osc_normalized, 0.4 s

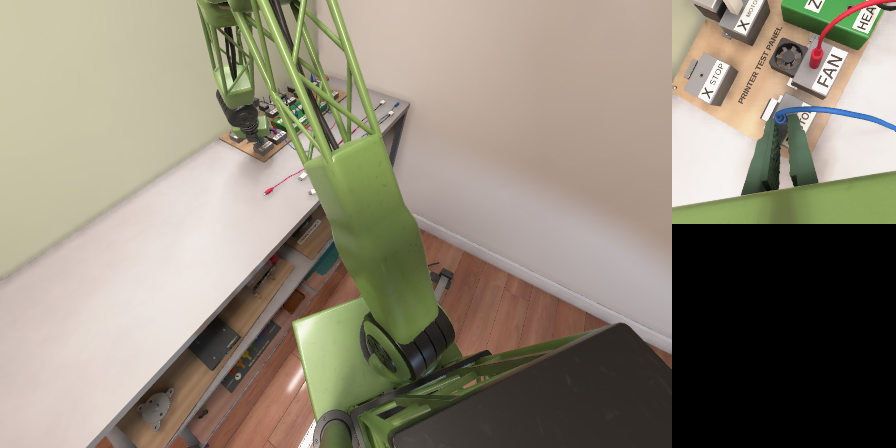R 839 176 49, 49 -12 -86, -24 -97 0, 11. Base. Head -20 55. Camera 7 170 632, 54 -19 -82, -34 -94 0

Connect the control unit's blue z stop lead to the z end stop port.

[0.007, -0.003, -0.109, 0.005, 0.010, -0.001, 1.00, 0.000, 0.000, 0.000, 0.000, 0.000]
